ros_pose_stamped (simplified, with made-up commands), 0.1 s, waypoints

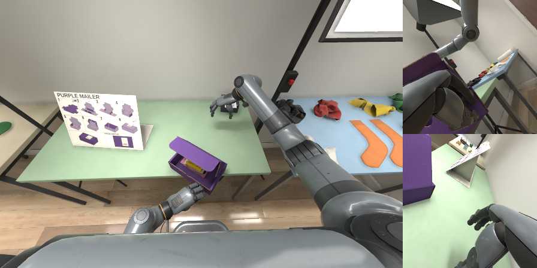R 660 -126 143, -1 0 -100, 30 95 -1, 82, tips 17 -3 124, 28 96 125, 6 96 125, -17 97 121. L 269 1 46, 36 -57 -74, -41 62 -67, 12, tips 17 -33 124, 25 -61 125, 6 -61 125, -14 -61 121. Base. Head -1 52. Camera 125 -2 662, 62 -2 -79, -2 -100 0
right_pose: {position: {x: 0.6595, y: -0.1258, z: 0.1435}, orientation: {x: -0.151, y: -0.989, z: 0.003, w: 0.003}}
right_gripper: {position: 0.0824}
right_thumb: {thumb_x: 0.0166, thumb_y: -0.0029, thumb_z: 0.1235}
right_index: {index_x: 0.0281, index_y: 0.0957, index_z: 0.1249}
right_middle: {middle_x: 0.0056, middle_y: 0.0961, middle_z: 0.1247}
right_ring: {ring_x: -0.0170, ring_y: 0.0966, ring_z: 0.1212}
left_pose: {position: {x: 0.2694, y: 0.0007, z: 0.0460}, orientation: {x: -0.266, y: 0.895, z: -0.345, w: 0.096}}
left_gripper: {position: 0.0118}
left_thumb: {thumb_x: 0.0171, thumb_y: -0.0328, thumb_z: 0.1236}
left_index: {index_x: 0.0248, index_y: -0.0611, index_z: 0.1247}
left_middle: {middle_x: 0.0056, middle_y: -0.0612, middle_z: 0.1245}
left_ring: {ring_x: -0.0139, ring_y: -0.0613, ring_z: 0.1212}
base: {forward: 0.0000, left: 0.0000, turn_left: 0.000}
head: {pan: -0.024, tilt: 0.908}

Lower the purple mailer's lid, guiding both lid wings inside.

right_pose: {position: {x: 0.6588, y: -0.1255, z: 0.1442}, orientation: {x: -0.154, y: -0.988, z: 0.003, w: 0.001}}
right_gripper: {position: 0.0816}
right_thumb: {thumb_x: 0.0173, thumb_y: -0.0030, thumb_z: 0.1235}
right_index: {index_x: 0.0285, index_y: 0.0964, index_z: 0.1248}
right_middle: {middle_x: 0.0056, middle_y: 0.0963, middle_z: 0.1247}
right_ring: {ring_x: -0.0167, ring_y: 0.0968, ring_z: 0.1212}
left_pose: {position: {x: 0.2932, y: -0.0157, z: 0.0461}, orientation: {x: -0.288, y: 0.890, z: -0.339, w: 0.105}}
left_thumb: {thumb_x: 0.0172, thumb_y: -0.0327, thumb_z: 0.1233}
left_index: {index_x: 0.0247, index_y: -0.0609, index_z: 0.1251}
left_middle: {middle_x: 0.0056, middle_y: -0.0613, middle_z: 0.1243}
left_ring: {ring_x: -0.0144, ring_y: -0.0626, ring_z: 0.1214}
head: {pan: -0.027, tilt: 0.908}
